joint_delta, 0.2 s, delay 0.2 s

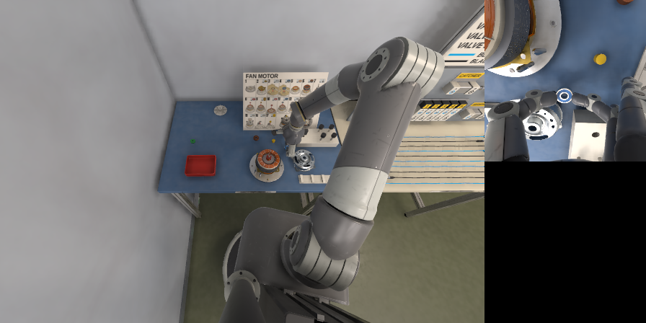R joints 12 49 21 108 -43 34 12, 574 51 32, 1 0 -100, 98 21 1, 23, tips 0 -26 158, 30 107 171, 0 21 160, -30 102 173. Torso joints 873. Base. Camera 4 170 873, 46 10 -88, 21 -98 0

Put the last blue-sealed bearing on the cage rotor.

R548384574544531596448485t500505497m500492497r500498501
